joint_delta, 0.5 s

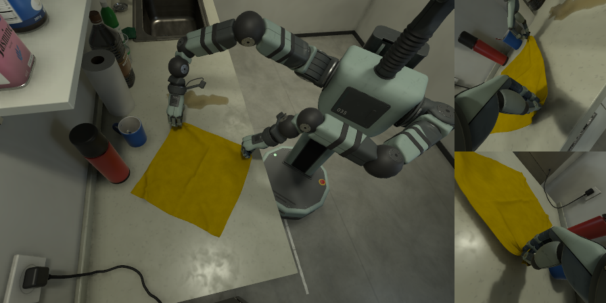R joints 134 36 -53 74 -64 -23 -38, 461 -534 50, 1 1 -100, 92 39 1, 0, tips 13 37 102, 17 48 105, 3 48 104, -11 46 102. L joints 94 -17 100 73 67 20 -61, 416 -251 50, 1 0 -100, -55 83 -1, 0, tips 12 -31 106, 17 -42 105, 4 -40 106, -10 -38 102. Torso joints 695. Camera 823 -136 755, -44 -22 -87, -55 83 7

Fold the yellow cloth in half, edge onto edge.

R506497498499499495505500t501506498i500493498m501498500r500498500 Lt502483495i499508497m501505497r500500500
